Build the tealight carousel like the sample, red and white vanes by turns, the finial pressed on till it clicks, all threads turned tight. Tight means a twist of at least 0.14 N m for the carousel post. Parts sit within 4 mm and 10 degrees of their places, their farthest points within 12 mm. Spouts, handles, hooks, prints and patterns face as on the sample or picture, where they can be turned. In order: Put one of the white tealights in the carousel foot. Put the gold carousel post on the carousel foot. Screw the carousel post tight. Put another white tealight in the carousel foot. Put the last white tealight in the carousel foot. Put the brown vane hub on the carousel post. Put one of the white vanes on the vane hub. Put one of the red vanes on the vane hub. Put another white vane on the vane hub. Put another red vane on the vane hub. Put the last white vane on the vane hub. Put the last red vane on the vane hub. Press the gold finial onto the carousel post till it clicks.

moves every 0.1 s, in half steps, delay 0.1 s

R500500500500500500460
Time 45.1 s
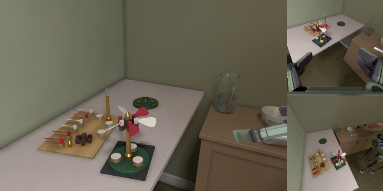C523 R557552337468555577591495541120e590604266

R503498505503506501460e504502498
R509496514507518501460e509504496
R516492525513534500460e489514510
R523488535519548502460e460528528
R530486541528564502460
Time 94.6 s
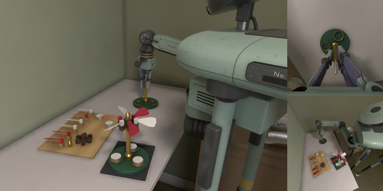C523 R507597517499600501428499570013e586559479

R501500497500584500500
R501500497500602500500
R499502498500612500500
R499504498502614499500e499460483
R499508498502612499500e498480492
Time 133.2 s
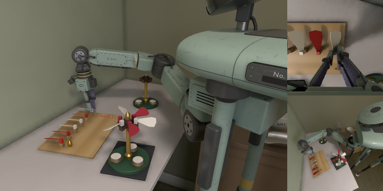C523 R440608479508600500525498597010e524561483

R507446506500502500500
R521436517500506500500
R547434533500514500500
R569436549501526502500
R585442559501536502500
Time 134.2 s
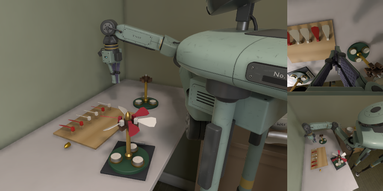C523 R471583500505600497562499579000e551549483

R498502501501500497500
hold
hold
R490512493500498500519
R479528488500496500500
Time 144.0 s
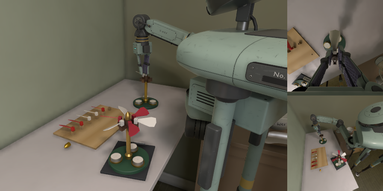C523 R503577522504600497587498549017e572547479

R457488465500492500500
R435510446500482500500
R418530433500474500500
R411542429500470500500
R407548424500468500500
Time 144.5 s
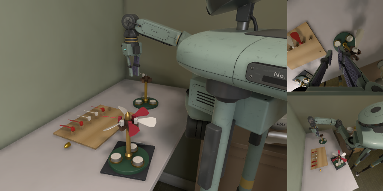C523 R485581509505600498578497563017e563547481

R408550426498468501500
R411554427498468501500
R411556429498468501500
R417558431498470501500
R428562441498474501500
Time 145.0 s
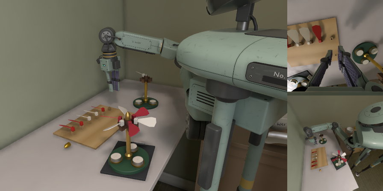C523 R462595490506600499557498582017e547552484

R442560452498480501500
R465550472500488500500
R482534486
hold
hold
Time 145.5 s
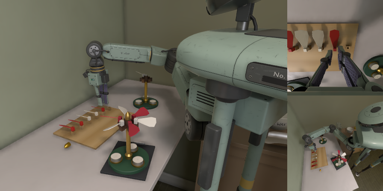C523 R453606483506600499548498588017e539557485

hold
R500500500
R500504500
R502516499
R502526499500498500500
R500528500
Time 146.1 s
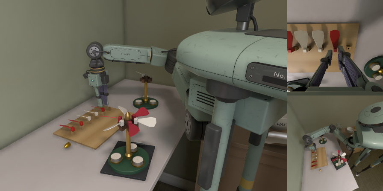C523 R454608483506600499548498588017e540558486

R500520500
hold
hold
R500500500
hold
R500500500500500500493
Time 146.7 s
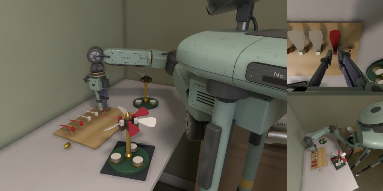C523 R454611483506600499548498588017e540560486

hold
hold
hold
R500498500500500500497
R500494500
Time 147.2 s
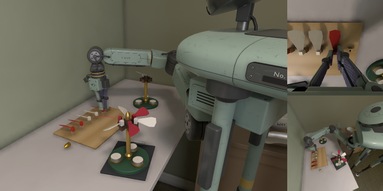C523 R454611483506600499548498588011e540560486

R500490500
R500484500
R500480500
R500480500
R500486500
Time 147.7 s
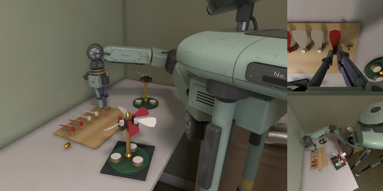C523 R454607483506600499548498588011e539558485

R500492500
hold
hold
R500492500500500500495
R501480502
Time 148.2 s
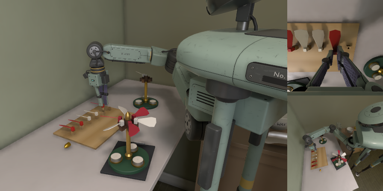C523 R454605483506600499548498588011e539557485

R507454506501508502500
R519428513501520502500
R544414532501542502500
R568414550501564502500
R583422560498576501500
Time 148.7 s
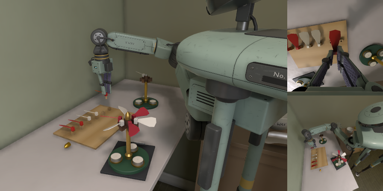C523 R462588489504600498571498571010e547548482

R589430562498578501500
R593438567500578500500
R597442570500578500500e565472478
R597448570499578498500e557480480
R597456571499578498500e550498490
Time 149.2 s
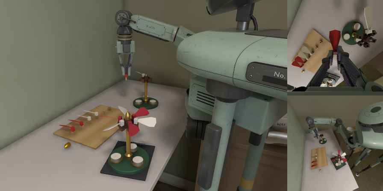C523 R487571506500600496600500508010e565540476

R597466571497576499500e545502492
R597478571497574499500e543500489
R580506558498558496500
R556534540499542498500
R528546522499522498500
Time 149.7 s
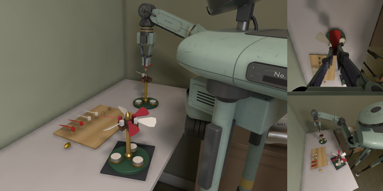C523 R509570522498600494588499452010e576541474

R511538508
R500520500
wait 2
R500500500
hold
R500504500501502502500
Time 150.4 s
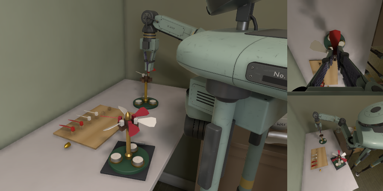C523 R510575523498600494586498450010e578543474

R498508501
R498510501
R498510501
R500510500
R503510501
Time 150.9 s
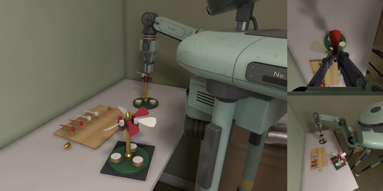C523 R510577523498600494586499449010e579544475

R500512500
R500512500
R500512500
R500512500
R500514500
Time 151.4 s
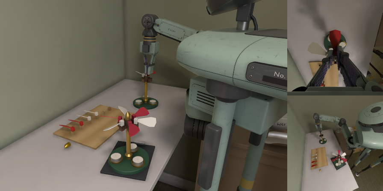C523 R510579523498600494586499449010e580545475

R501514502
R501516502
R499518503
R499522503
R499526503
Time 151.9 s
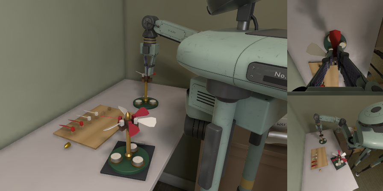C523 R510580523497600494586499449010e581545475

R499502503
hold
hold
hold
R500502500
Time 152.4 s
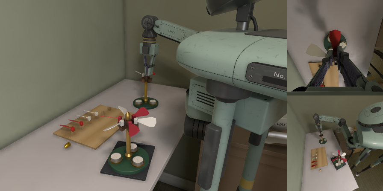C523 R510580523497600494586499449010e580545475

hold
R500500500
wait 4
R500500500500500500510
R500500500500500500506
hold
hold
R500492500
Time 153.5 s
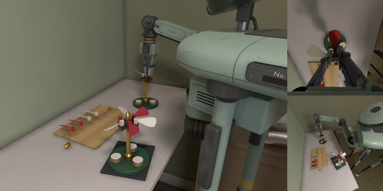C523 R510580523498600494586499449017e580545475

R500478500
R491464491500496500500
R473458475500490500500
R445470453502474499500
R420494434503450501500
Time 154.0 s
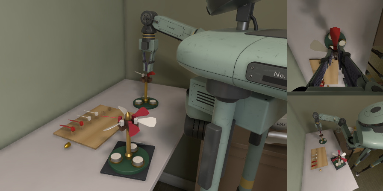C523 R506573520498600494588499453017e576542474

R404516421503432501500
R398528415503424501500
R401534416502424499500
R401540416502422499500
R403544420500424500500
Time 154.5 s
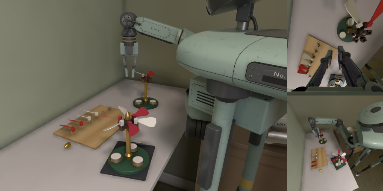C523 R478579497502600497598499521017e561545480

R405550421500424500500
R409554423499424498500
R410560425499426498500
R417566431497432499500
R432572444498444501500
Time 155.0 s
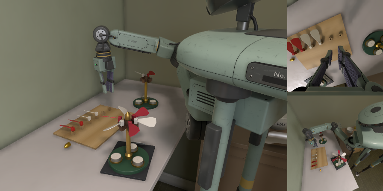C523 R454595477506600498563498578017e539553483

R454566462498462501500
R477552480
R493532494
R500512500501500502500
hold
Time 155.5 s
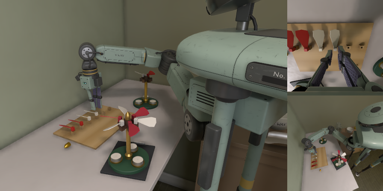C523 R448606472506600499549498587017e532559485

hold
hold
R500512500
R500524500500498500500
R500528500e501520506
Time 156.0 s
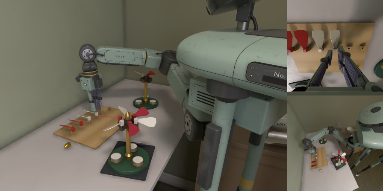C523 R448608471506600499548498588017e533560485

R500522500
R502512499
hold
R500500500
hold
hold
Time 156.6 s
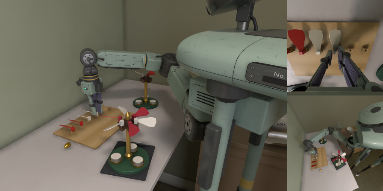C523 R448611471506600499548498588017e533562486

R501500502
hold
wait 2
R498498501500500500493
hold
R500500500
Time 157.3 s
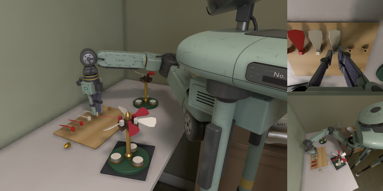C523 R448611472506600499548498588012e533562486

hold
R500500500500500500497
R500496500
R500490500
R500484500
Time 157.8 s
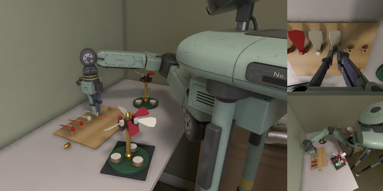C523 R448611472506600499548498588011e533562485

R500480500
R500482500
R500484500
R500490500
hold
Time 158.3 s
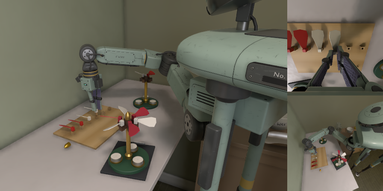C523 R448606472505600499548498588011e533560485

hold
hold
R500492500500500500495
R503480501
R509456505500510500500
R519436513500524500500
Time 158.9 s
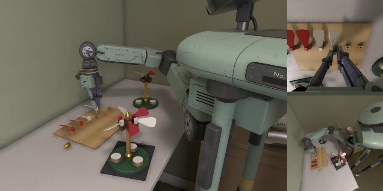C523 R449602472505600499550498587011e533557484

R537430527503552501500
R553434537504576503500
R565446545504590503500
R569456547502592504500
R570460551501596502500e577468486
